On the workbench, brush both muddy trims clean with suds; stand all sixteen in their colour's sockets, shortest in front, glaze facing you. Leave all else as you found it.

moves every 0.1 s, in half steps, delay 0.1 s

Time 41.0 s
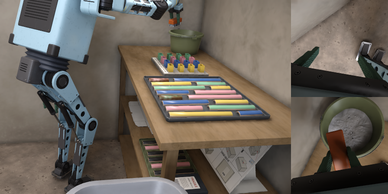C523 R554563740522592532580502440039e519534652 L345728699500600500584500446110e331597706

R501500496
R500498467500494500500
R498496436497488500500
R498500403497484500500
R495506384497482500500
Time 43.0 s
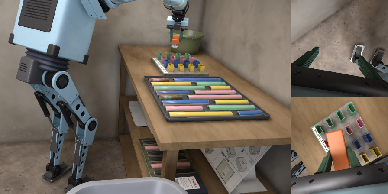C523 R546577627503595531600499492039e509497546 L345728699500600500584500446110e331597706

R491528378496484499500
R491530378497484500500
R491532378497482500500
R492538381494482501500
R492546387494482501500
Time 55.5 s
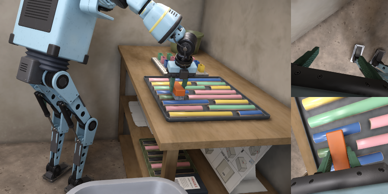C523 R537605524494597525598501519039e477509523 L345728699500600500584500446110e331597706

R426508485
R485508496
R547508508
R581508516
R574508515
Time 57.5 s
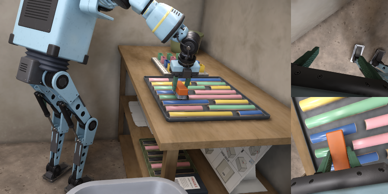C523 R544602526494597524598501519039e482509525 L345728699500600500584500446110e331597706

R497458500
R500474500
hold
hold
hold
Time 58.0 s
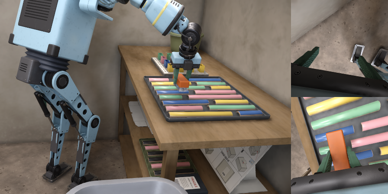C523 R544596525494597525598501519039e480506525 L345728699500600500584500446110e331597706

B501499501
B508495506
R502500501 B519487515
B529480523
B533478527
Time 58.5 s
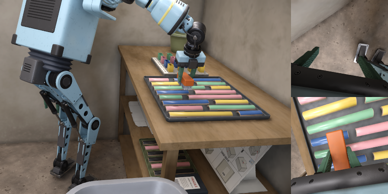C523 R556596535493597524597501523039e492506532 L350728700500600500586500449110e336597707

B529481524
B518487515
hold
hold
hold
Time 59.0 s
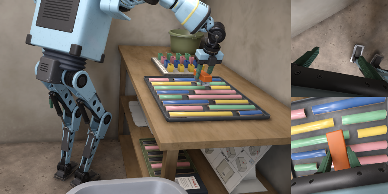C523 R570596547492597524596501528039e506506541 L356728702500600500588500453110e342597708

hold
hold
hold
hold
R511482523500496500500
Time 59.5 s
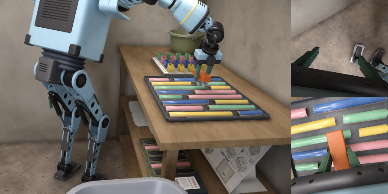C523 R570596547492597524596501528039e506506541 L356728702500600500588500453110e341597708

R525468552500492500500
R533468583500490500500
R531472606501488501500
R530478616500488500500
R529486620500488500500
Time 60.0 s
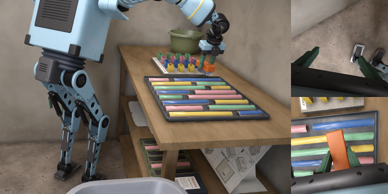C523 R578589570490597523593501537039e514502546 L356728702500600500588500453110e341597708

R528490622501488501500
R525492622501488501500
R523496621501488499500
R523498621501488499500
R525500622501488501500
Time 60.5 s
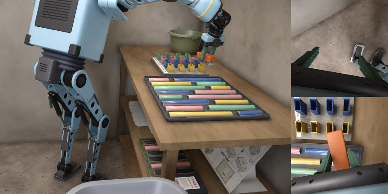C523 R584587604487597522588501548039e528505557 L356728702500600500588500453110e341597708

R523502621501488501500
R522504622500488500500
R522506619501488499500
R521510621501490499500
R521514621500490500500
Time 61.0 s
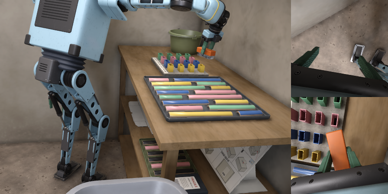C523 R591589638484596521582501557039e544518574 L356728702500600500588500453110e341597708

R521518621500488500500
R521520621501490499500
R519524619501490499500
R518532615500492500500e519546614
R516548608500494500500
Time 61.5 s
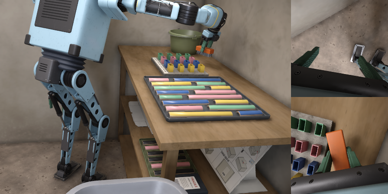C523 R596595671482596519576502565039e553535603 L356728702500600500588500453110e341597708

R514558596
R507562560
R504556525
R503536503
R501512499501500499500
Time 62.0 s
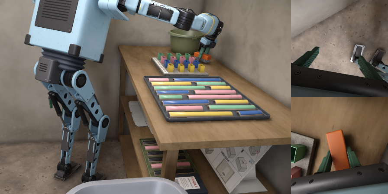C523 R597609685482596519575501566039e553543621 L356728702500600500588500453110e341597708

hold
hold
hold
hold
R500500497
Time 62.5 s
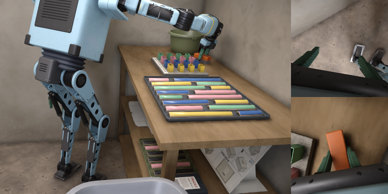C523 R597609685482596520575501566039e553543621 L356728702500600500588500453110e341597708

hold
hold
hold
R500500500500500500516
hold
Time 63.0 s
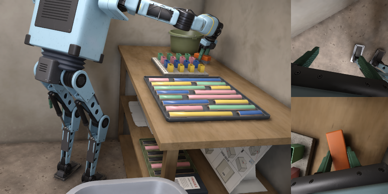C523 R597609685482596520575501566049e553543620 L356728702500600500588500453110e341597708

hold
hold
R499480499
R499444499
R500422500
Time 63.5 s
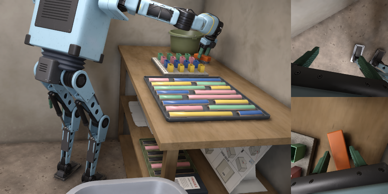C523 R597604685482596519575501566055e553541619 L356728702500600500588500453110e341597708

R499422501
R499444501
R500476500
hold
hold
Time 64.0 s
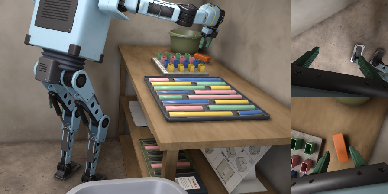C523 R597592685482596519575500566055e554537617 L356728702500600500588500453110e341597708

hold
hold
hold
R499500501
hold
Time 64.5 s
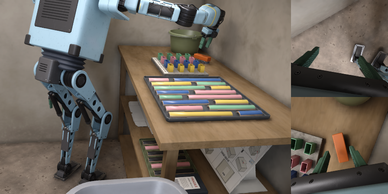C523 R597592685482596520575501566055e554537617 L356728702500600500588500453110e341597708

hold
hold
B497499496
B489496485
B478492470
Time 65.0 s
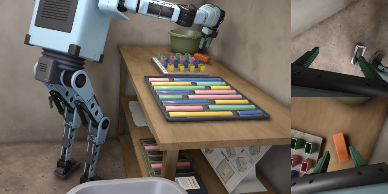C523 R598592681483597519576501565055e553537613 L357728701500600500587500452110e342597708

B467489455
B458486443
B452484436
B450484432
B451484433
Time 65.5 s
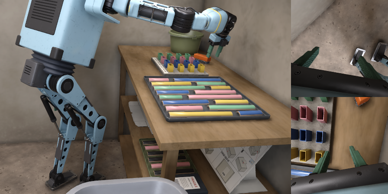C523 R598592614487596523589501546055e540537558 L367728687500600500575500434110e355597697

B454485437
B460487445
B469490457
B479493471
B491496487
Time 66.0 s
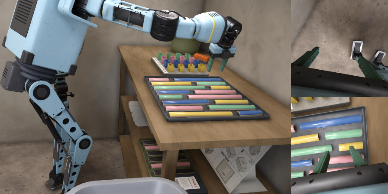C523 R586592558492596526596500529055e519537515 L373728674500600501561500421110e363597686

hold
hold
hold
hold
hold
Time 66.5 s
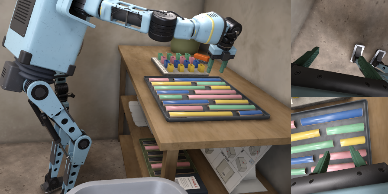C523 R586592558492596525596501528055e519537514 L374728674500600500561500421110e364597686

hold
hold
hold
R478490497503520497500
R456480493508540496500
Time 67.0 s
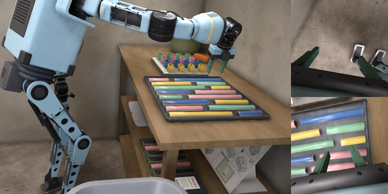C523 R585591558495596526597499523055e517537510 L374728674500600500561500421110e363597685

R440482485510550495500
R431494485513556493500
R428502484513558493500
R426506483513560493500
R424510481513562493500
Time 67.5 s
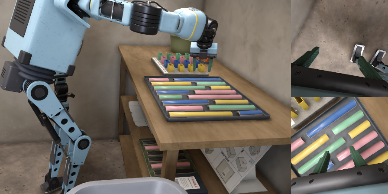C523 R566590553518593533595493470055e499525484 L374728674500600500561500421110e363597685

R426514481513558493500
R432516483512554495500
R438518485512550495500e459466477
R442520486512548495500e464482480
R443520487509548497500e473492485
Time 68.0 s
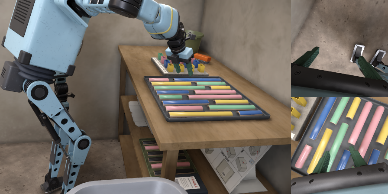C523 R548594548539587529568494427055e486512475 L374728674500600500561500421110e364597685

R444524491509546497500
R445526494510546495500
R449532501510546495500
R461534511508544494500
R474530515506534495500
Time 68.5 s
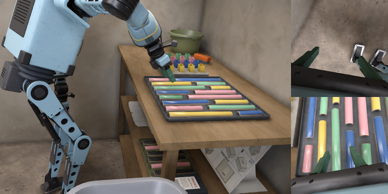C523 R533602548553583516531499405055e486516475 L374728674500600500561500421110e363597685

R488516511503518497500
hold
hold
hold
hold
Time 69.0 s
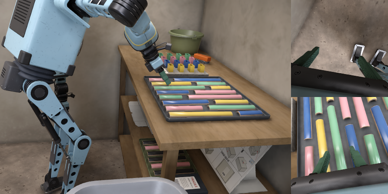C523 R532604550555582513524500403055e489519476 L374728674500600500561500421110e363597685

hold
R501500498
hold
hold
hold
